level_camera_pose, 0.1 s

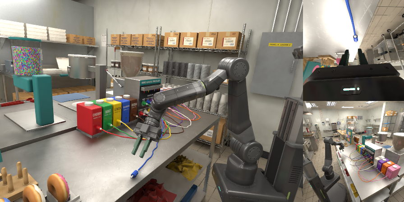R -26 389 651, -35 71 -61, 87 0 -49, 27. Base. Camera 471, 2 25 97, 100 -7 0
R494597413465571439587500451027 B500500500

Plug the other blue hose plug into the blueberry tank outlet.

R493598407469571436590500456027
